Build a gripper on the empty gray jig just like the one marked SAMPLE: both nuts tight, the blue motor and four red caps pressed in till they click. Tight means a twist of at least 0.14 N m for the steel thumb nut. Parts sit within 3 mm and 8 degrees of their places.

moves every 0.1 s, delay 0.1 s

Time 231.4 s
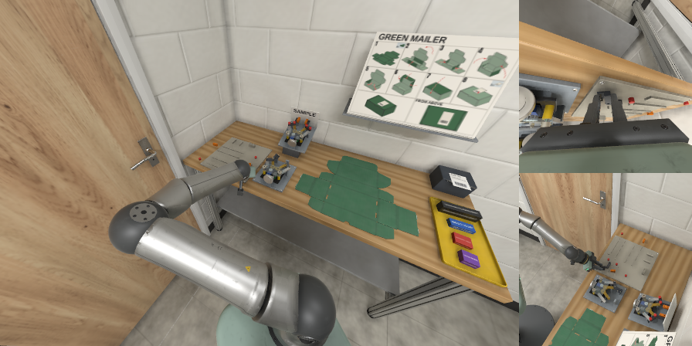C544 R480653406499574567400500499019e438578293 E479544

hold
R499500500500500500510
R499500500500500500508
hold
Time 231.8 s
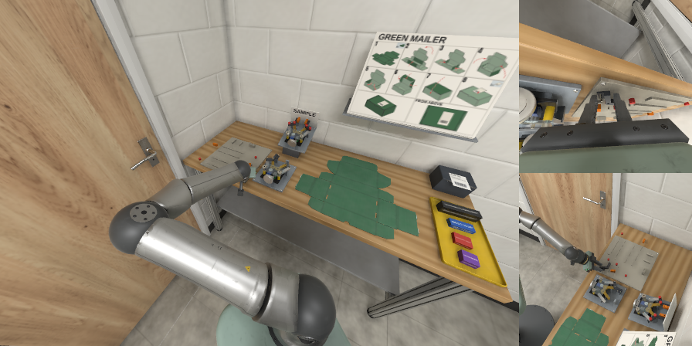C544 R480653406499574567400500499027e438578293 E479544

hold
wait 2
Re504491501
R501500501e517470506
Re528455510
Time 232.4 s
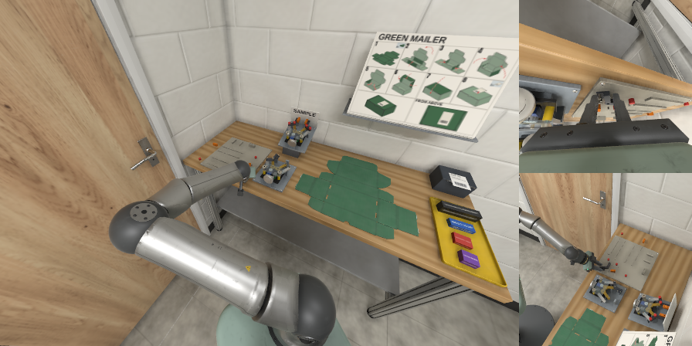C544 R480653407499574567400500499027e442572295 E479544

R500500500e534453511
Re535458512
Re535465512
Re532471512
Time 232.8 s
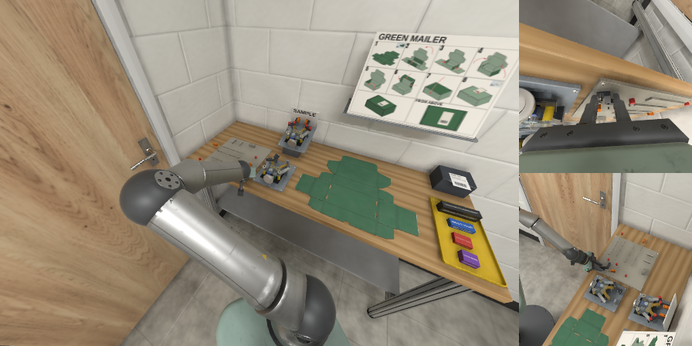C544 R480653407499574567400500499027e456555300 E479544

Re529477511
Re526481510
Re523485508
Re519489507
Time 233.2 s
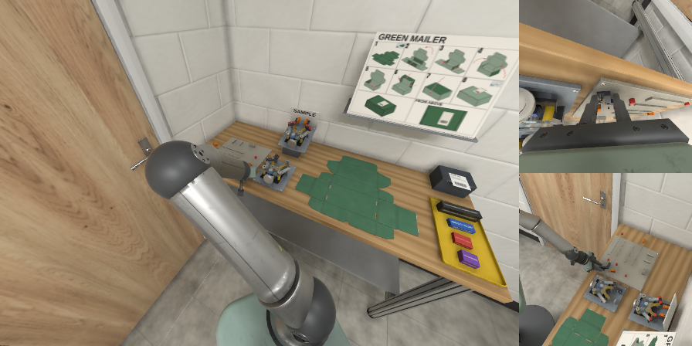C544 R480653407499574567400500499027e467546304 E479544

Re516491506
Re514492505
Re513493505
Re512494504
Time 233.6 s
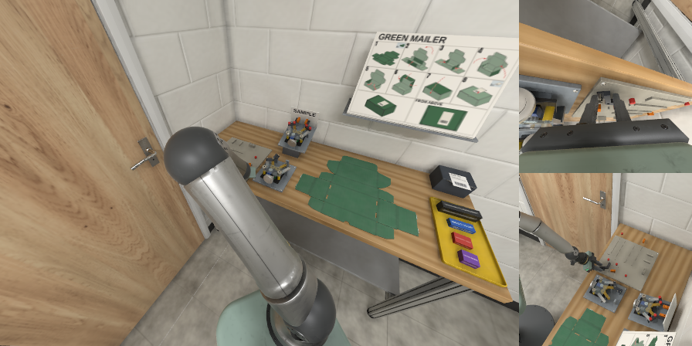C544 R480653407499574567400500499027e474543306 E479544

Re509495504
hold
hold
hold
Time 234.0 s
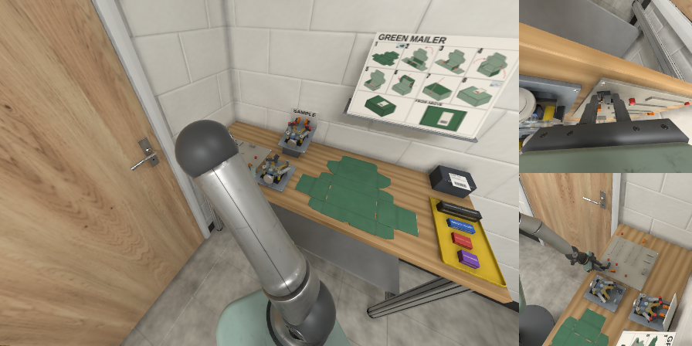C544 R480653407499574567400500499027e476542307 E479544

R500498500
R500495500500500502500
R500493500501498507500
R500491501502495513500e533488509
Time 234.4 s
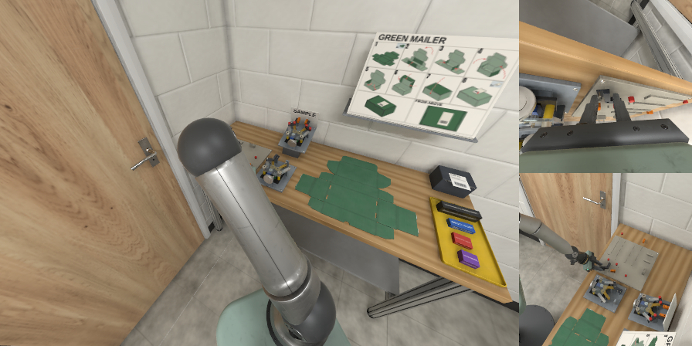C544 R480652407495574567400495498027e480540308 E479544

R500489502501491515500e543487512
R498488503500487514500e548488515
R497488505500484510500e548492516
R497489506500481507500e542497515
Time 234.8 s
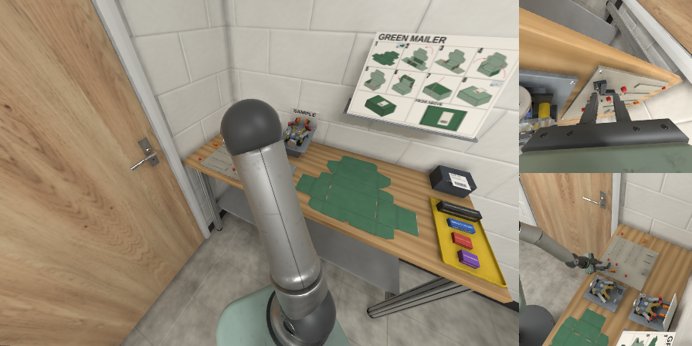C544 R479647408470570565405476481027e499535313 E479544

R496491507499478502500e532501514
R496494508497477497500e524503514
R496497508496477492500
R497499509496477488500
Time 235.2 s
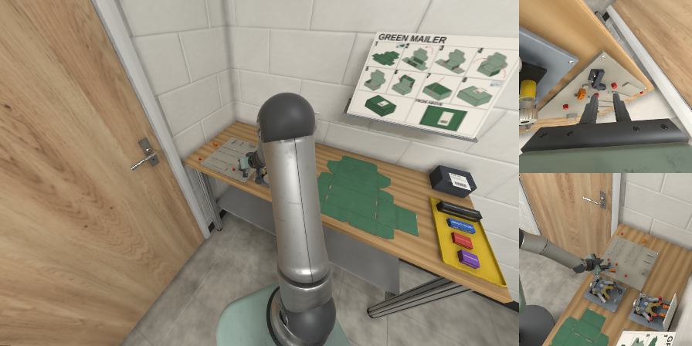C544 R477643412453573549416478451027e509537319 E479544

R496501508495477484500
R497503508493477480500
R497504507491478478500
R498505507490480476500
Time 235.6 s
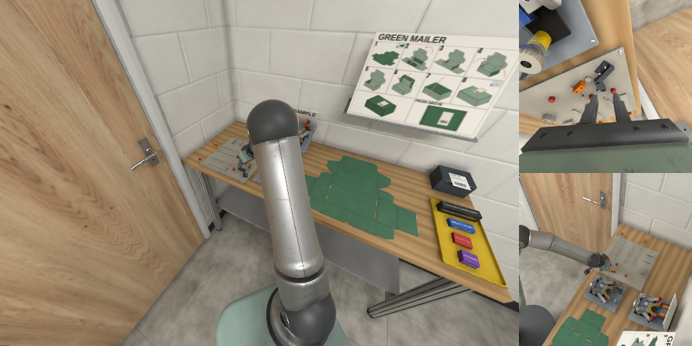C544 R476644415462589525433492426027e500543324 E479544

R499505505490482476500
R498505504490485477500
R499504502491489480500
R499504501493493483500
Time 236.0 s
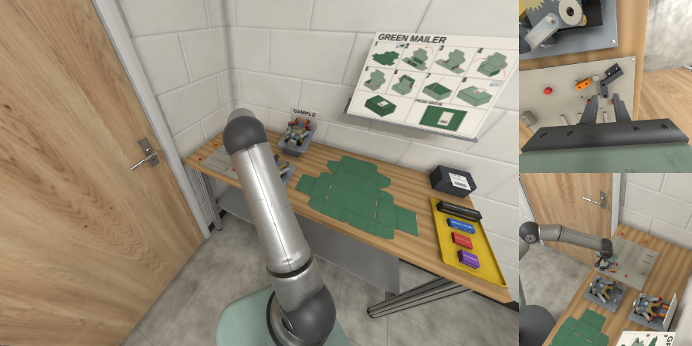C544 R476646417491599504450499413027e487554331 E479544

R500503501495496490500
R500502501498499496500
hold
hold
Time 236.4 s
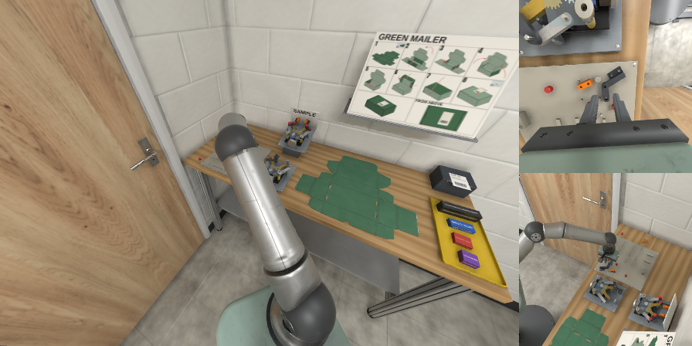C544 R476647417500600500453500412027e484558333 E479544

hold
hold
hold
R499508500500499500500e495505501
R499516500
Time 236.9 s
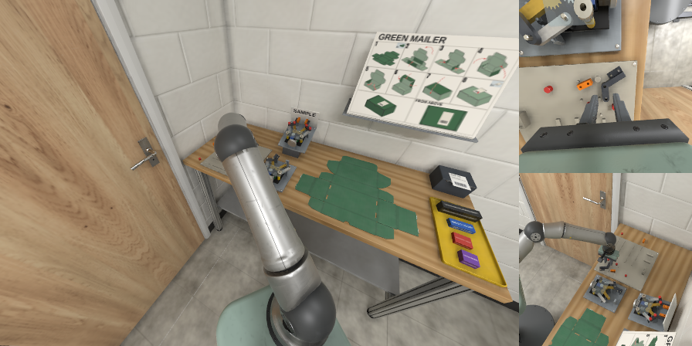C544 R475648417500600500454500411027e483559333 E479544

R499520500500499500500
R501517500
R501510500
R500503500
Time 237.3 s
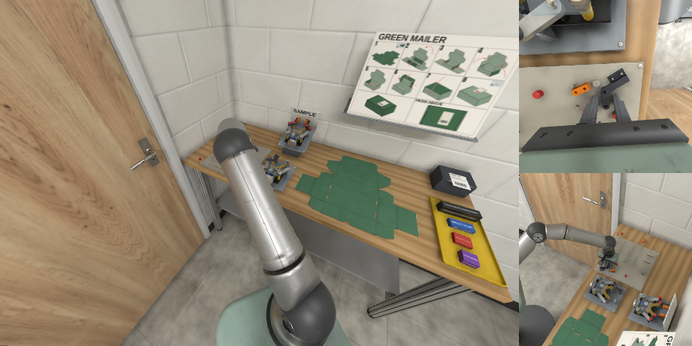C544 R476655417500600500454500411027e482561334 E479544

hold
R500500500500500500473
hold
hold
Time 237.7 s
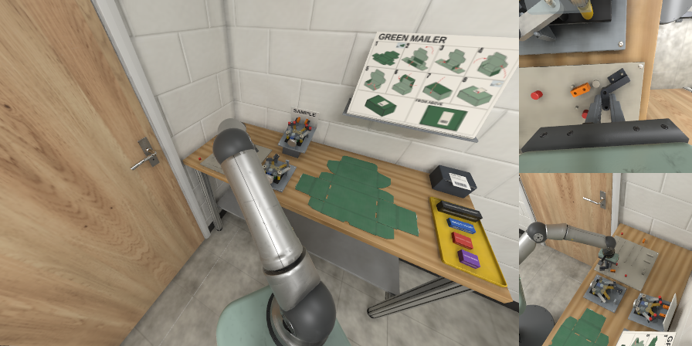C544 R476655417500600500454500411014e482561334 E479544

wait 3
R500492500
R501483500500503500500
R509475499500516500500
R517472499500530500500
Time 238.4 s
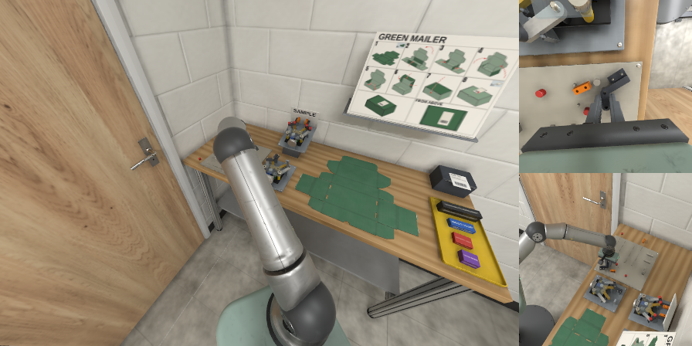C544 R476650417500600500450500413014e483558332 E479544

R521478498500538500500
R523488498499542500500
R524494499499543500500e497499498
R525496499500543500500e496500498
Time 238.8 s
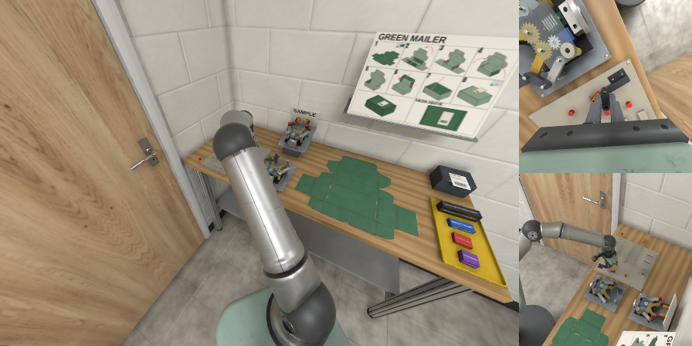C544 R486642416500600500410500456014e483556330 E479544

R524497498500543500500e497501498
R524497498500543500500
R524497498500544500500
R524497499500544500500
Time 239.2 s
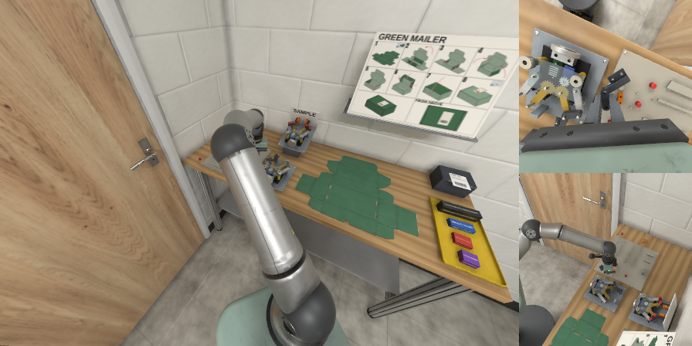C544 R496640415500600500402500521014e483556330 E479544

R524497499500543500500
R524497498500543499500e496505503
R524497498500544500500e496506503
R524497498500543500500e498506504
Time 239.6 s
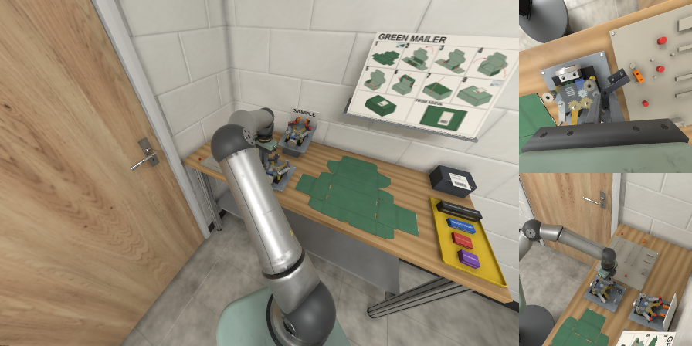C544 R507639415500600500436500577014e482558331 E479544

R525497498500543500500e499506505
R524497499500543500500
R524497499500543500500
R524497498500544500500
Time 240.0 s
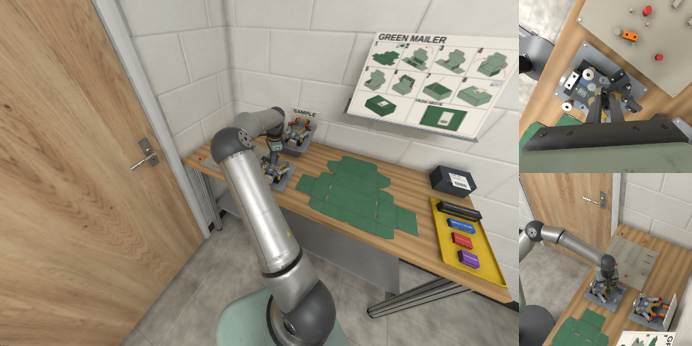C544 R518638414500600500497500600014e482560333 E479544

R524497498500544500500e500509507
R524497499500543500500e500510508
R523498499500542500500e502509508
R522498498500538500500e503508508
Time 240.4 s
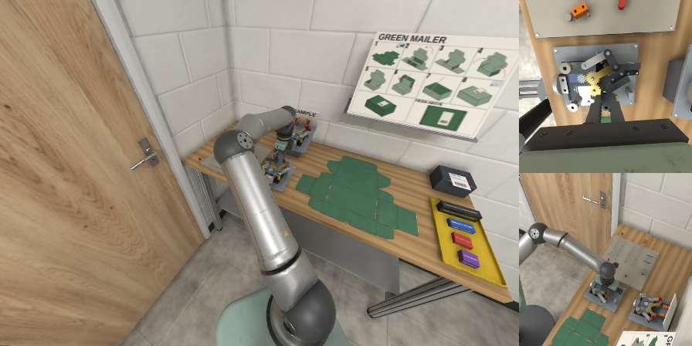C544 R528637413500600500559500580014e483564337 E479544

R516502499500527500500
R509505500500516500500
R503505499500508500500
R501503499
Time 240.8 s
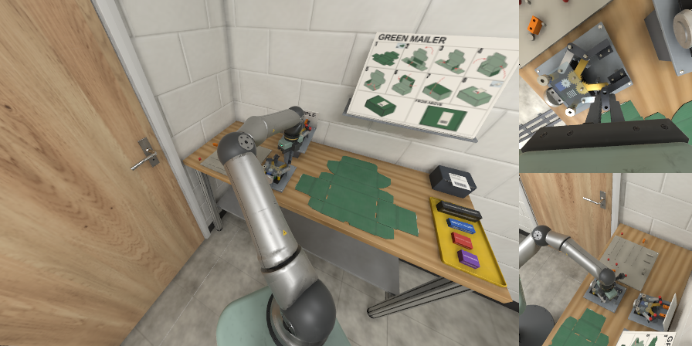C544 R534638412500600500584500554014e483567339 E479544

hold
hold
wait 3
R500502500
R500505500
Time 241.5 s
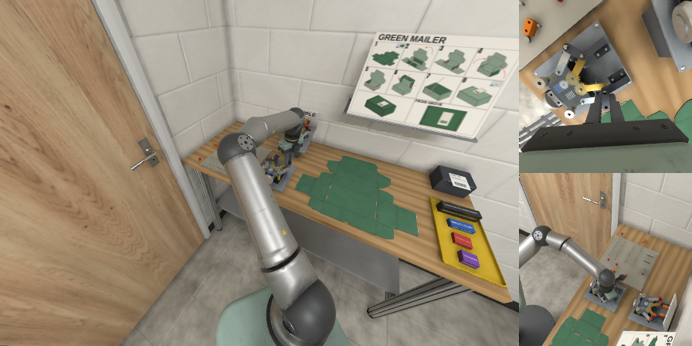C544 R534638412500600500585500553014e483567339 E479544

R500506500
R500506500
R500507500
R500509501
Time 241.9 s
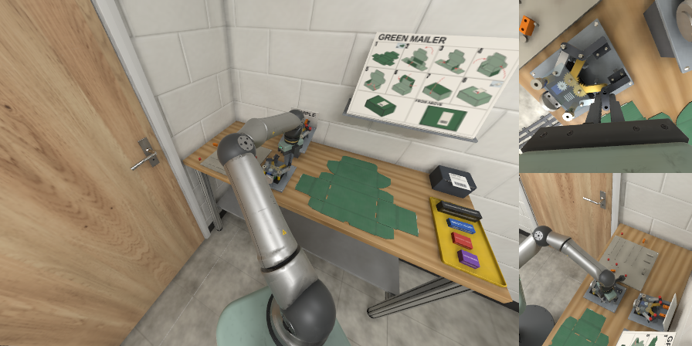C544 R534641412500600500585500553014e483568339 E479544

R500509500
R500508500
R500505500
hold
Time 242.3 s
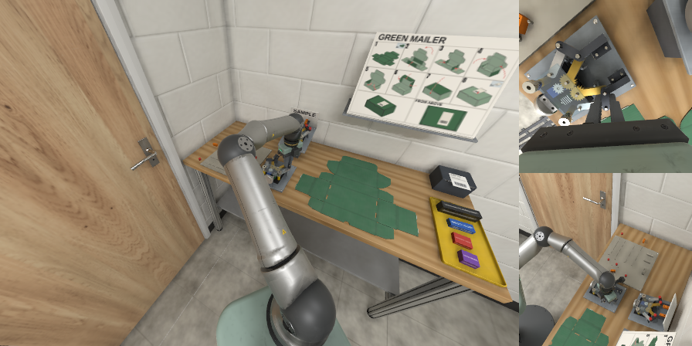C544 R534645412500600500585500553014e483569340 E479544

hold
R500501500500500500510
R500501500500500500507
hold
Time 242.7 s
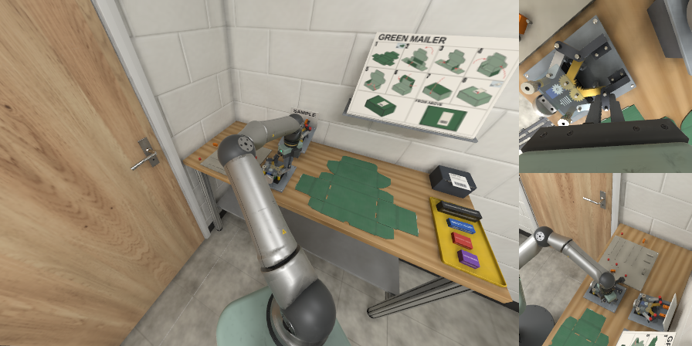C544 R534645412499600500585500553024e483569340 E479544

hold
hold
hold
R500491500
R498481500500499500522
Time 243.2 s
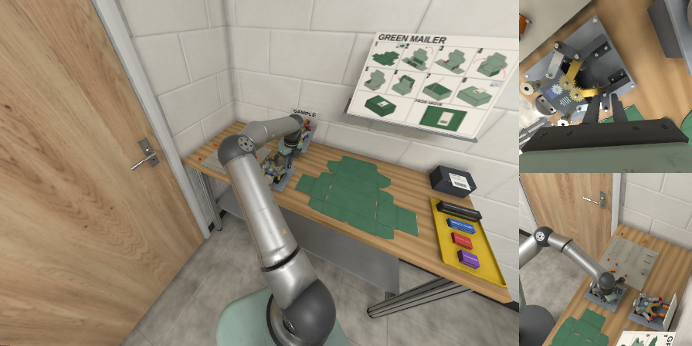C544 R534644412500600500585500553021e483568340 E479544

R488470502500494500500
R475465506500487500500e495490489
R461471509500480500500
R450482511500475500500
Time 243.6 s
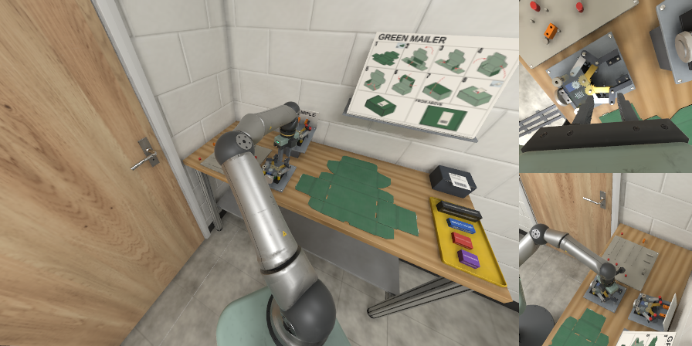C544 R524630415500600500573500568043e481564336 E479544

R445491512500473500500
R444499512500472500500
R445507512500472500500
R447515511500473500500e486514501
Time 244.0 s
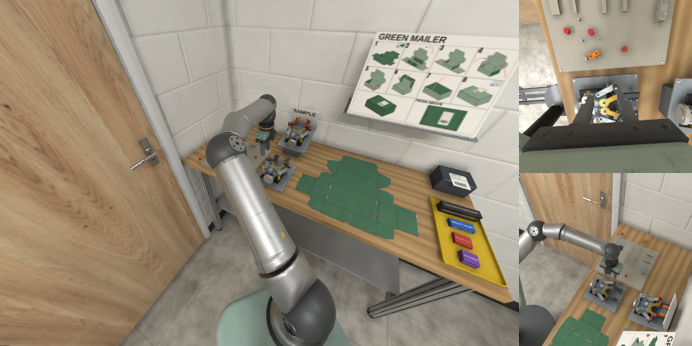C544 R500629420500600500539500592043e476565333 E479544

R457527509500478500500
R468536506500484500500
R483531504500492500500
R494521501
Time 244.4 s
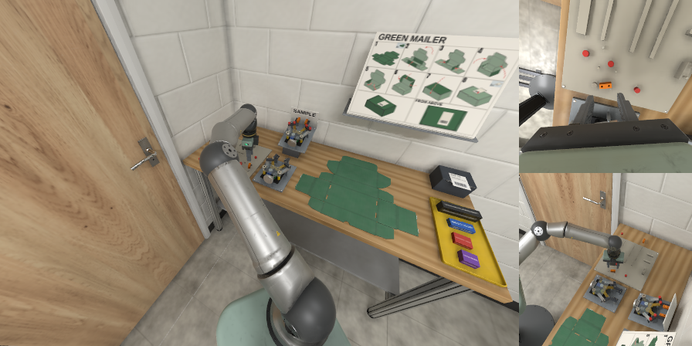C544 R485642424501600500514500599043e472572335 E479544

R500511500500500501500
R500505500
hold
hold
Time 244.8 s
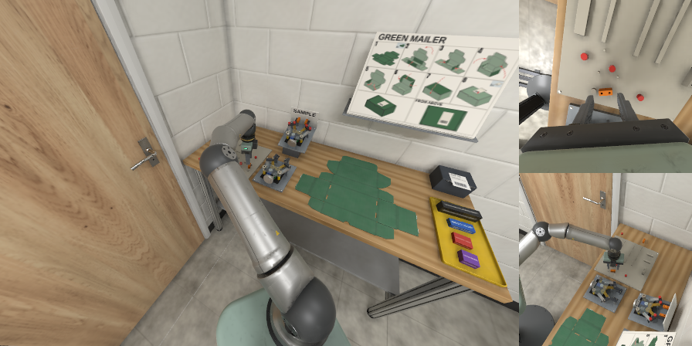C544 R485645424500600500514500599043e471573336 E479544

hold
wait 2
R500507500
R500515500
R500519500
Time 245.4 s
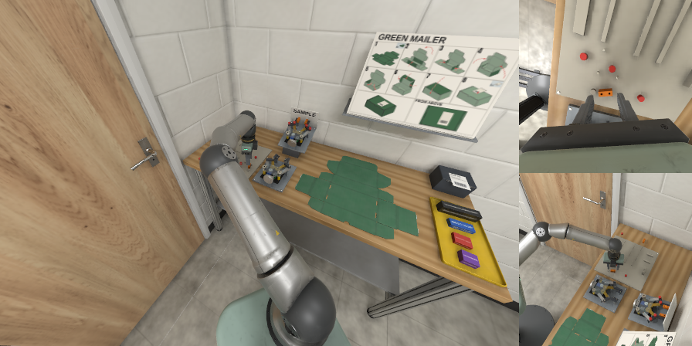C544 R485648424500600500514500599043e471574336 E479544

R500516500
R500510500
hold
R500500499501500500500
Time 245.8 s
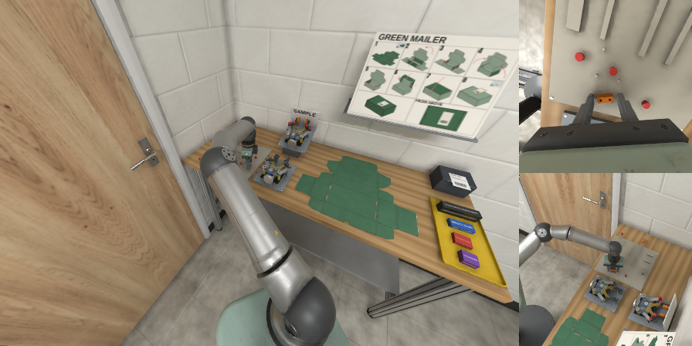C544 R485653424500600500514500599043e471576337 E479544

R500500500501500500460
R500500500500500500460
R500500500500500500460
R500500500
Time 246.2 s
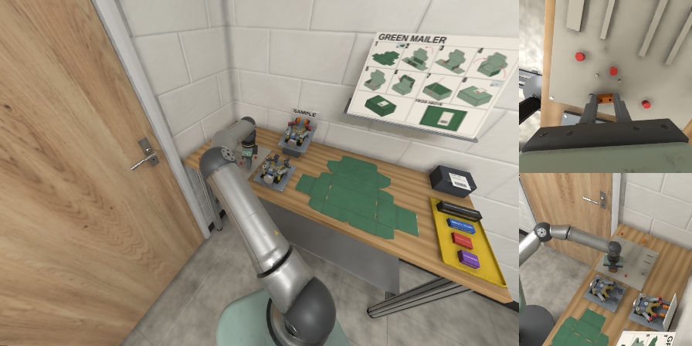C544 R485653423500600500514500599028e470576336 E479544

hold
hold
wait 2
R500491500e499500499
R503481500
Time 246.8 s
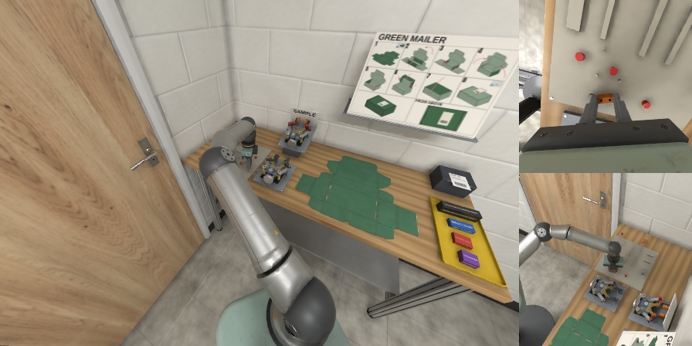C544 R485651424500600500514500599028e470575336 E479544

R514470500500503500500
R528463501500506500500
R542469502499509500500
R552481502499511500500
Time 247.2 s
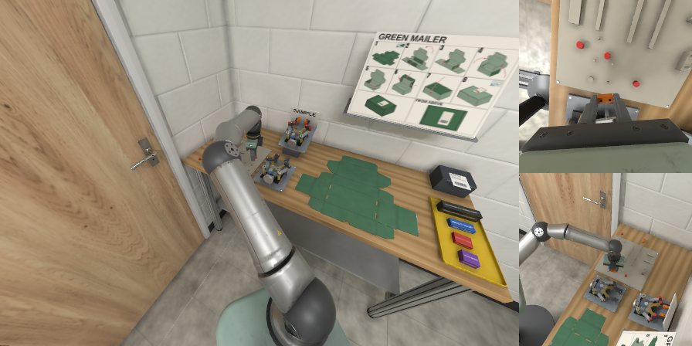C544 R497638424500600500523500597028e476569336 E479544

R557491502500513500500e520496511
R558495501500513500500e520500512
R556498502500512500500
R553500502500511499500
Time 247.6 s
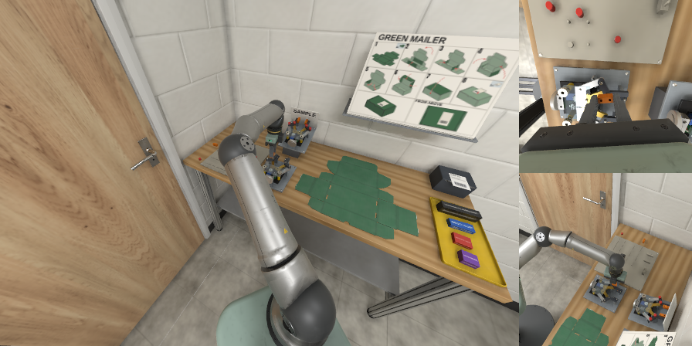C544 R522635424499600500541500591028e486569341 E479544

R538503501500508499500
R521507501500505500500
R508506501
R503503500
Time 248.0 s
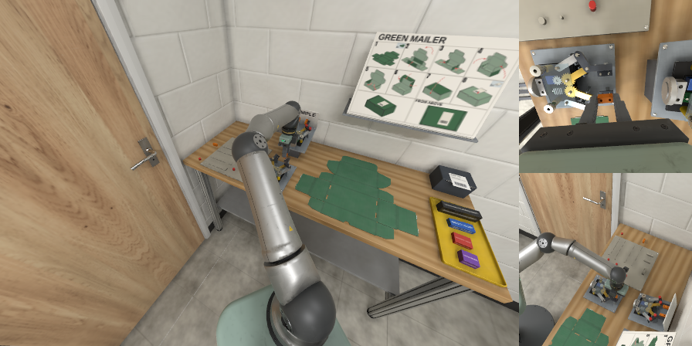C544 R533637424500600500548500587028e492570345 E479544

hold
hold
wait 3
R500502500
R500505500501501500500
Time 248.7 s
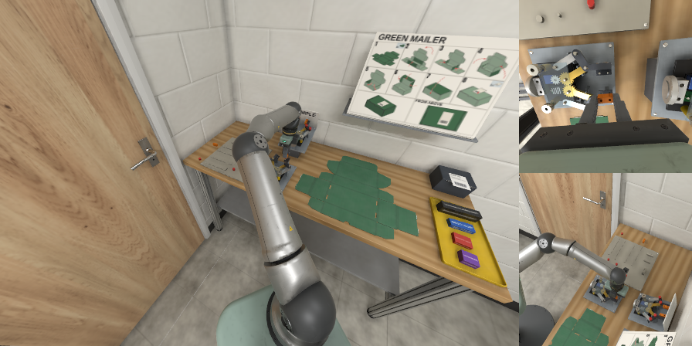C544 R533637424500600500548500588028e492570345 E479544

R500507500
R499506500
hold
R500502500
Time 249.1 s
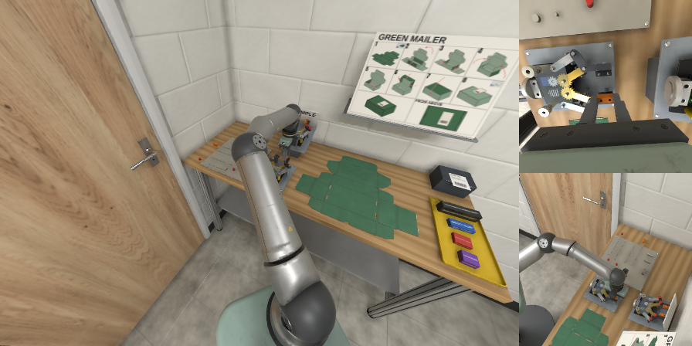C544 R533640424500600501549499587028e491570345 E479544

hold
hold
hold
hold
hold
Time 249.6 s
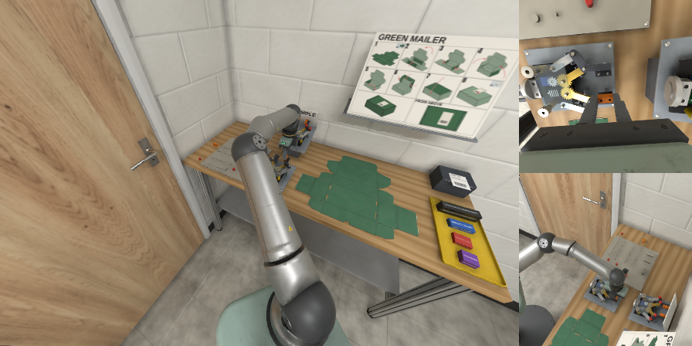C544 R533640425500600501549499587028e491570345 E479544

R500500500
R500499500500500500500
R500498500
R500499500500499500500
R500502500
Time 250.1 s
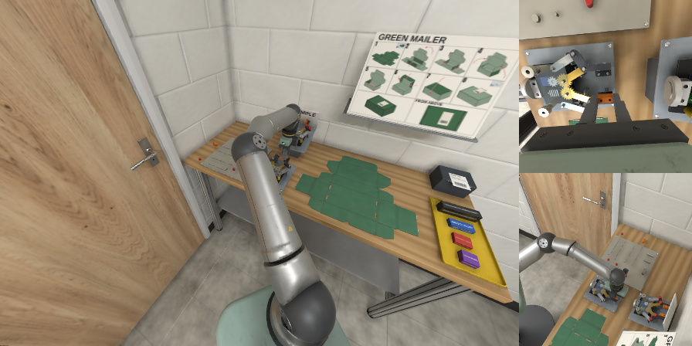C544 R533639424500600501549499587028e491570344 E479544

R500504500
R500503499
hold
hold
